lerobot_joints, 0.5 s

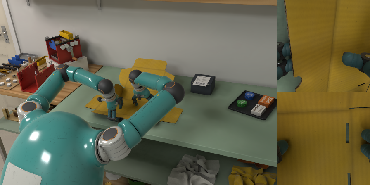R joints 133 54 -92 98 -95 72 -24, 608 -69 21, 38 3 -92, 14 -99 3, 106, tips 0 -61 145, 12 61 146, -12 62 146. L joints 125 45 -74 120 -102 98 109, 468 19 25, 41 6 -91, 90 13 41, 48, tips 0 32 129, 12 -33 132, -12 -33 132. Torso joints 328. Base. Camera -651 -838 942, 73 47 -49, 51 -86 -7
{"right_j1.pos": 133.3, "right_j2.pos": 54.4, "right_j3.pos": -92.1, "right_j4.pos": 97.6, "right_j5.pos": -94.7, "right_j6.pos": 72.2, "right_j7.pos": -23.9, "right_grip.pos": 84, "right_thumb_x.pos": 0.0, "right_thumb_y.pos": -61.3, "right_thumb_z.pos": 145.4, "right_index_x.pos": 11.5, "right_index_y.pos": 60.6, "right_index_z.pos": 146.4, "right_middle_x.pos": -11.5, "right_middle_y.pos": 62.3, "right_middle_z.pos": 145.8, "left_j1.pos": 125.2, "left_j2.pos": 45.4, "left_j3.pos": -73.5, "left_j4.pos": 119.9, "left_j5.pos": -102.2, "left_j6.pos": 97.8, "left_j7.pos": 109.2, "left_grip.pos": 38, "left_thumb_x.pos": 0.0, "left_thumb_y.pos": 32.2, "left_thumb_z.pos": 129.0, "left_index_x.pos": 11.5, "left_index_y.pos": -33.1, "left_index_z.pos": 131.9, "left_middle_x.pos": -11.5, "left_middle_y.pos": -33.1, "left_middle_z.pos": 131.9, "t1.pos": 328.0, "forward.pos": 0.0, "left.pos": 0.0, "turn_left.pos": 0.0}

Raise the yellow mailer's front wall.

{"right_j1.pos": 132.7, "right_j2.pos": 54.1, "right_j3.pos": -92.6, "right_j4.pos": 97.3, "right_j5.pos": -95.0, "right_j6.pos": 71.8, "right_j7.pos": -24.2, "right_grip.pos": 83, "right_thumb_x.pos": 0.0, "right_thumb_y.pos": -62.6, "right_thumb_z.pos": 145.2, "right_index_x.pos": 11.5, "right_index_y.pos": 60.7, "right_index_z.pos": 146.3, "right_middle_x.pos": -11.5, "right_middle_y.pos": 58.3, "right_middle_z.pos": 147.9, "left_j1.pos": 123.7, "left_j2.pos": 55.4, "left_j3.pos": -69.3, "left_j4.pos": 114.4, "left_j5.pos": -102.1, "left_j6.pos": 87.3, "left_j7.pos": 97.5, "left_grip.pos": 35, "left_thumb_x.pos": 0.0, "left_thumb_y.pos": 32.3, "left_thumb_z.pos": 129.0, "left_index_x.pos": 11.5, "left_index_y.pos": -29.4, "left_index_z.pos": 129.6, "left_middle_x.pos": -11.5, "left_middle_y.pos": -29.1, "left_middle_z.pos": 129.4, "t1.pos": 325.2, "forward.pos": 0.0, "left.pos": 0.0, "turn_left.pos": 0.0}
